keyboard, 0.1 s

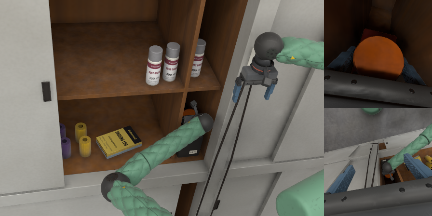R 404 854 1040, 0 100 0, -97 0 -23, 110. L 288 1347 1436, -17 61 77, 97 -1 22, 95. Camera 1548, 7 67 74, 99 -11 0

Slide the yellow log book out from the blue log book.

L> d1 r1 s7
